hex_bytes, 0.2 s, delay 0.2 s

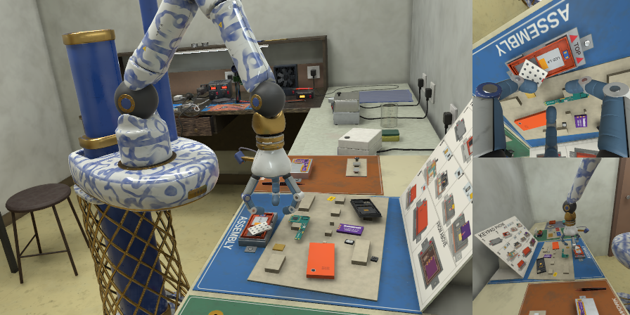R 45 417 828, -2 100 -6, 94 3 34, 48, tips 0 -32 133, 27 16 133, -28 16 132. Base. Camera 474, -3 32 95, 100 10 0

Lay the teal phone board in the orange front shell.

80C91289B7DE83476CA98800800800800800800800800800800800800
